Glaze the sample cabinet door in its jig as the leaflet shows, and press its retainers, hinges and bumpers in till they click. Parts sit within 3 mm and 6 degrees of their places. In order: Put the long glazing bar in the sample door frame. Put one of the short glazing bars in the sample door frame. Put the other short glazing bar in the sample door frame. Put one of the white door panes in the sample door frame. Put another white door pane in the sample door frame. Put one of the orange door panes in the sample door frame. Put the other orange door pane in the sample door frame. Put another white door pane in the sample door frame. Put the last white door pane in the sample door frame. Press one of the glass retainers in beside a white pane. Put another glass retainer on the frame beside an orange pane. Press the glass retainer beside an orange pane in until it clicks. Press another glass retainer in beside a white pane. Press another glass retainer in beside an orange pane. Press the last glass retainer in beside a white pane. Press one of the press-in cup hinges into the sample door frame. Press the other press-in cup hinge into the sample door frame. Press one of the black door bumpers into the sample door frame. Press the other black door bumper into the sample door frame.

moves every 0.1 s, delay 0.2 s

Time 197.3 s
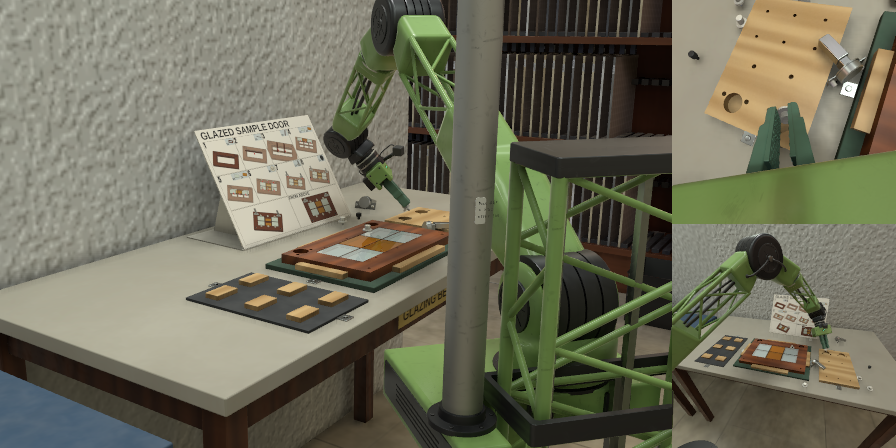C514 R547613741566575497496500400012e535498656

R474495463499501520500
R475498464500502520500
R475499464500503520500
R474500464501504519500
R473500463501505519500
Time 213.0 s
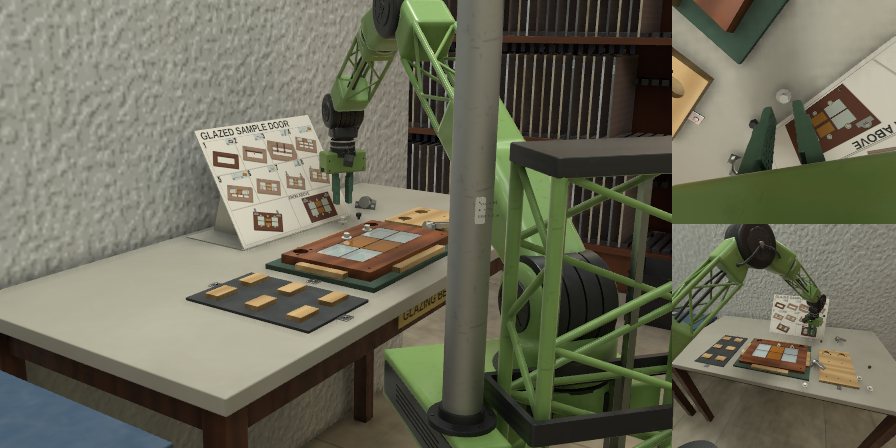C514 R504614743500600500409500457023e536490650

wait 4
R499504500
R499508500
R500512501
R500513500500501500500
R500516500
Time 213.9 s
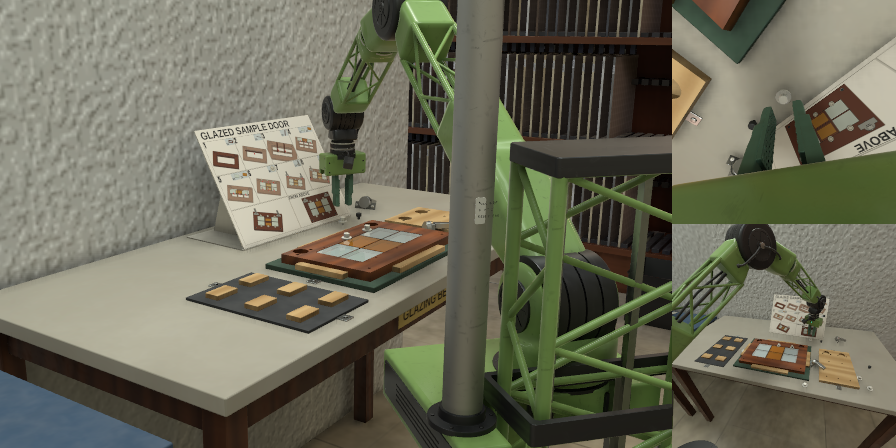C514 R503616743500600500410500457023e536491650

R500516500
R500514500
R500510500
R500506500
R500503500
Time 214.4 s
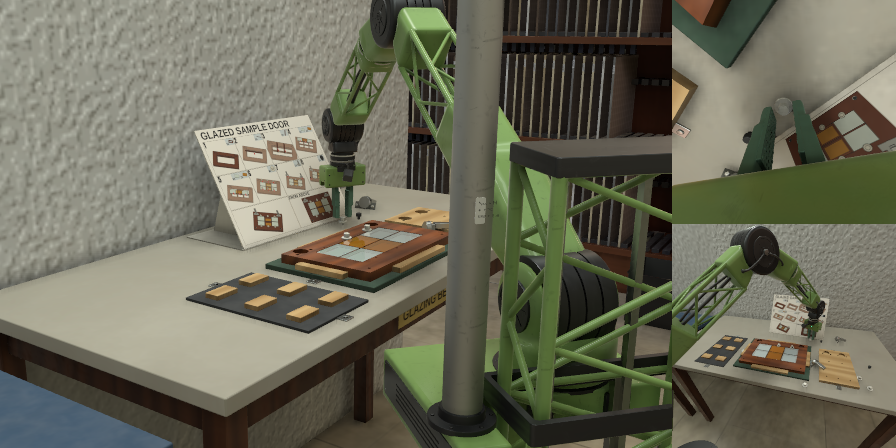C514 R504624743500600500409500458023e535495653

hold
R500500500500500500477
hold
hold
hold
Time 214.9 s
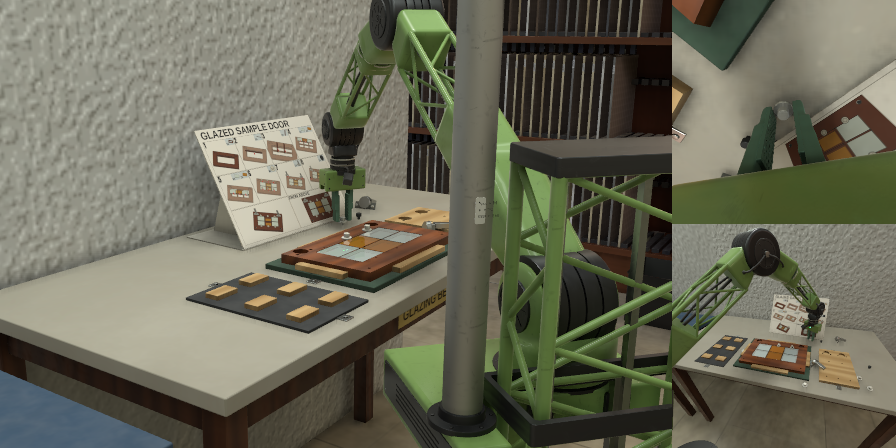C514 R504625743500600500409500458020e535495654

hold
hold
hold
hold
R499494496
R499487490
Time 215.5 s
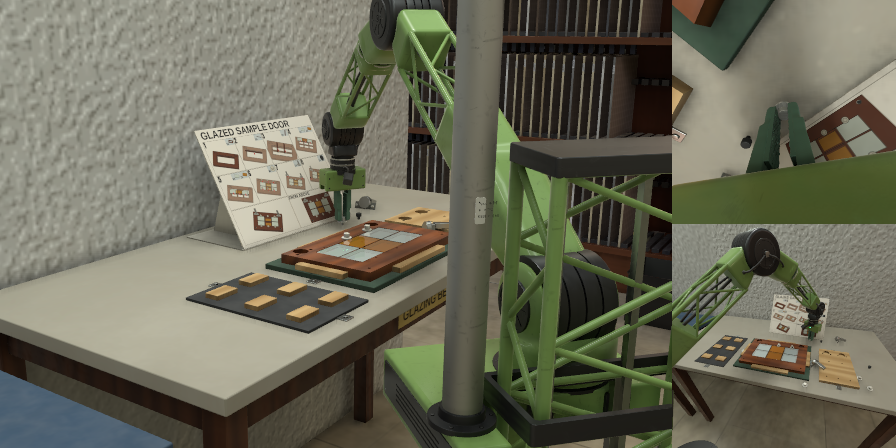C514 R504625743500600500409500458012e535495654

R497483478500501500500
R495485466
R494486456500502500500
R495488450499503500500
R494491448499504500500
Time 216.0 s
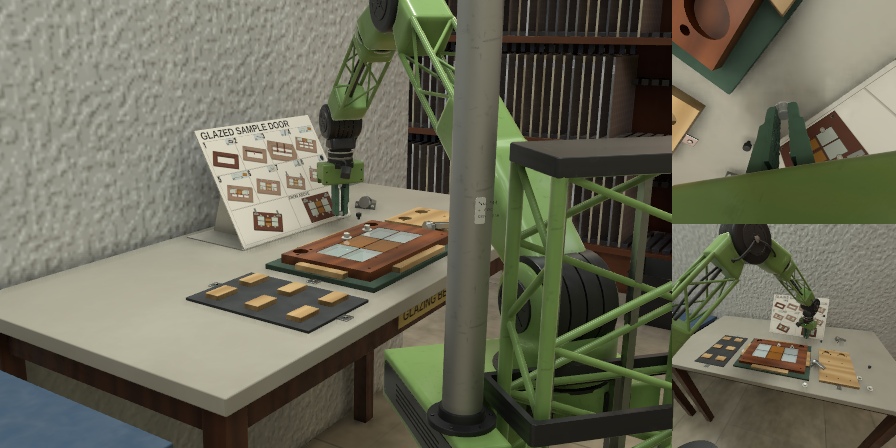C514 R502619731500600501409500459012e534487647

R493494448499504500500
R493495447499503500500
R493496447499503500500
R493497447500504500500
R493498447500504500500
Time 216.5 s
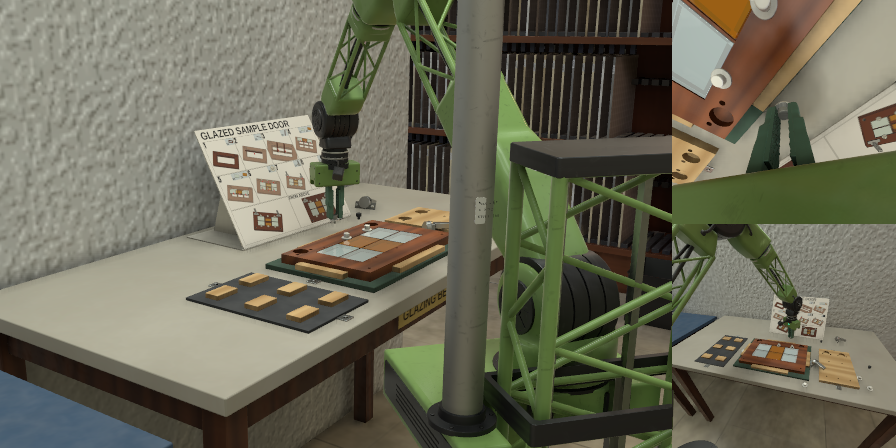C514 R498615703500600500406500465012e532471630

R493499447499503500500
R493500449499503500500
R495501455499503500500
R495502464499502500500
R497503474
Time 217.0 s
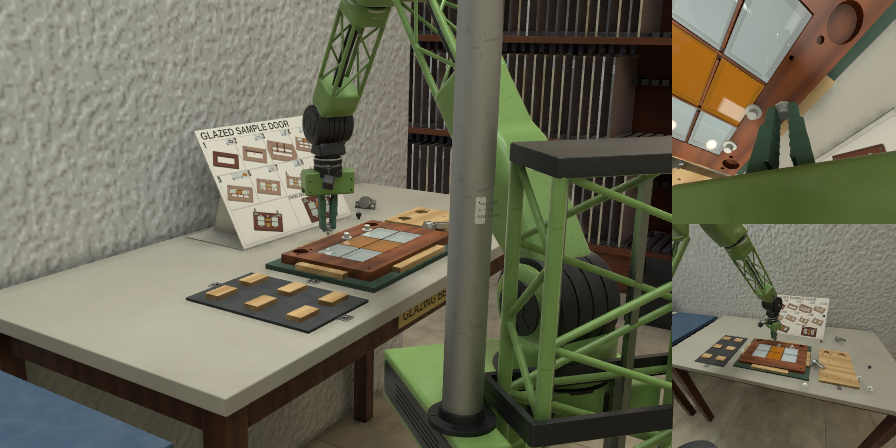C514 R495614675500600501404500472012e529460614

R497503482
R499503490500501500500
R499502495
R500502498
hold
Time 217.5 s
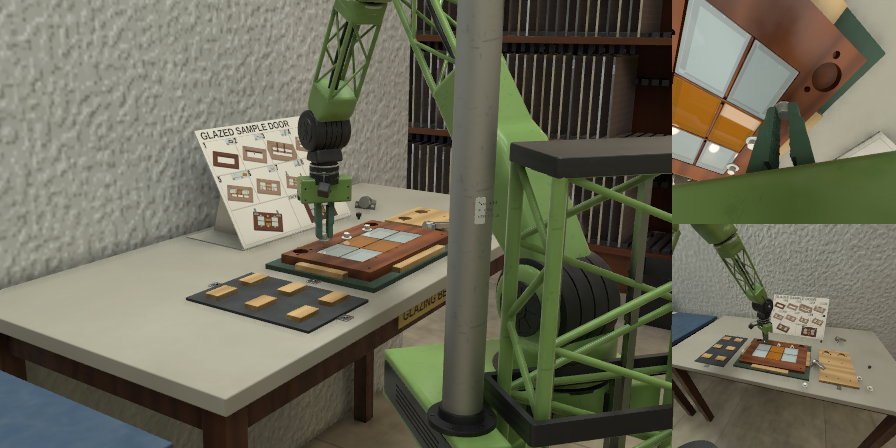C514 R493616664500600500404500474012e527457608

hold
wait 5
R500502500
R500504499
R500505500
R500504500
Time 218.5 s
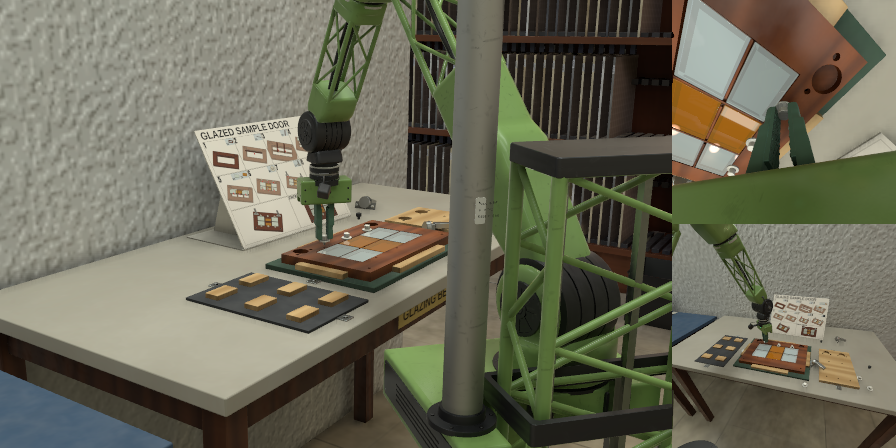C514 R493616664500600500404500474012e527457609

R500504500
R500505500
R500505500
R500503500
hold
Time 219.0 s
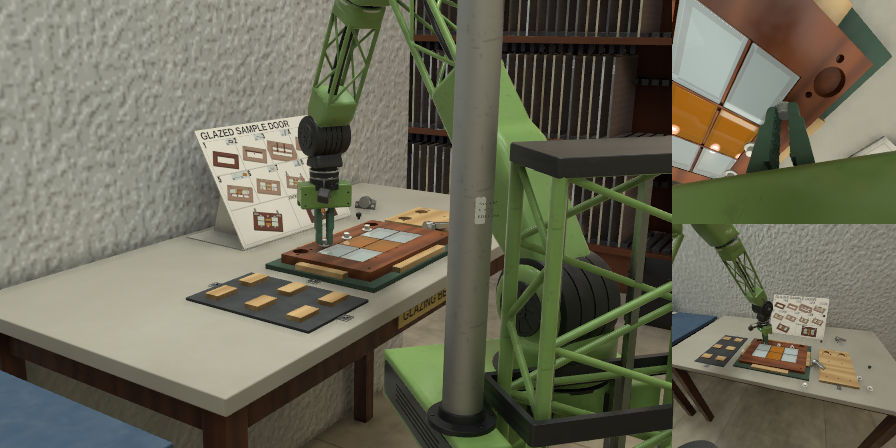C514 R493619663500600500404500474012e526458610

hold
R500503500
R500505500
R500506500
R500508500
R500508500
R499509500
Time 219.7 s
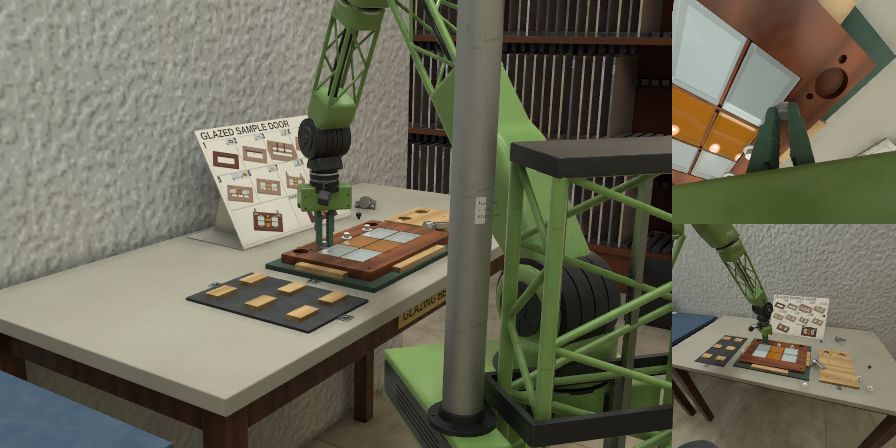C514 R493620663500600500404500474012e526459611

hold
R499508500
R500505500
R500502500
R499500500
R499498500
hold
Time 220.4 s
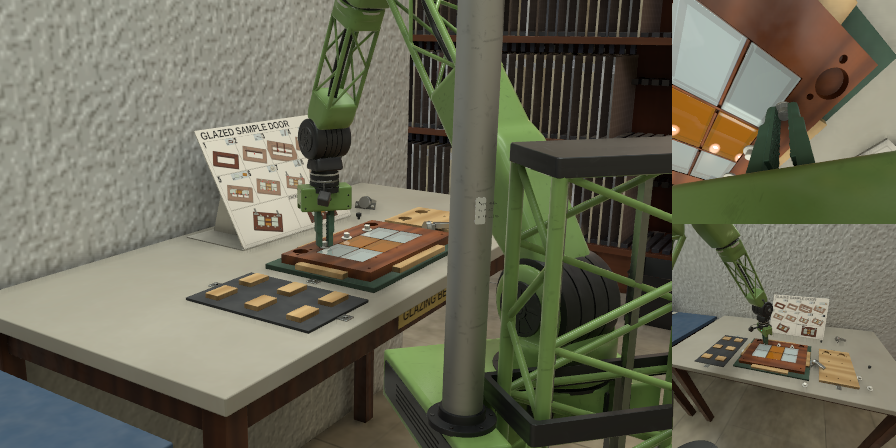C514 R493620663500600500404500474012e526459611

hold
R500500500
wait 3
R501500499500500500511
hold
R500500500
hold
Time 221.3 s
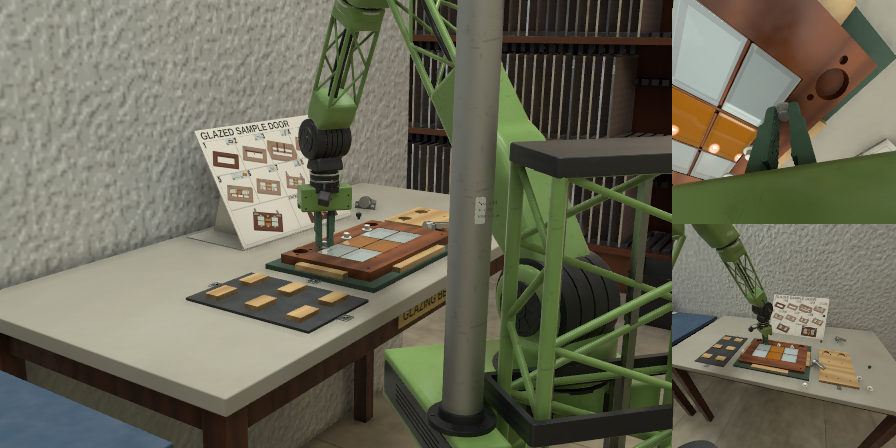C514 R493620663499600500404500474018e526459611

hold
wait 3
R500492500
R501483502
R508482507
R517487515500501500500
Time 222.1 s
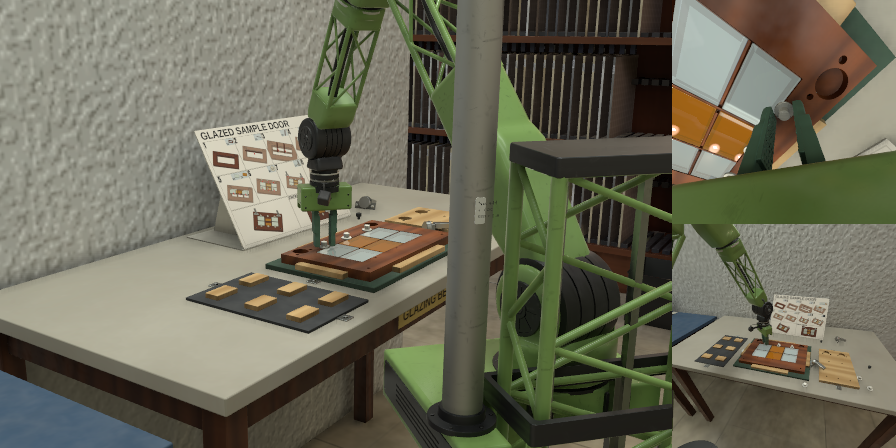C514 R493619663500600500404500474023e526458610

R528491524499504500500
R534492530500507500500
R537496534500508499500
R538496533500508499500
R538498534500509500500
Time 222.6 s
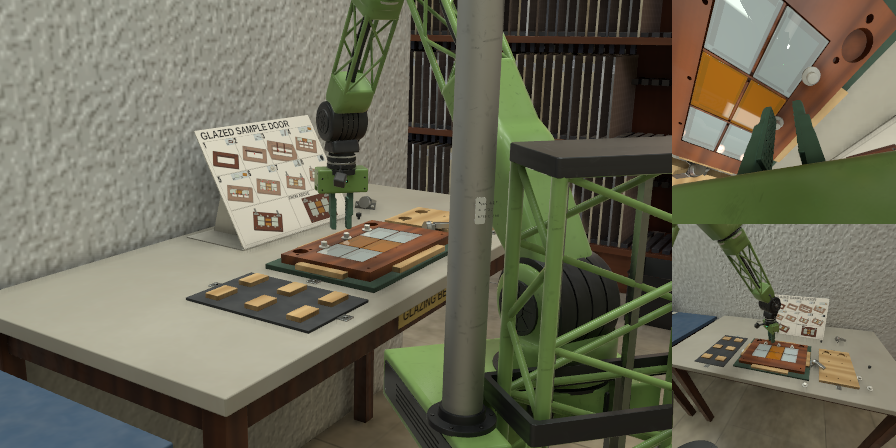C514 R504612673499600500402499479023e536455611

R538498533500510500500
R538499533501510500500
R538500533501510500500
R538500533500510499500
R538500534500510499500
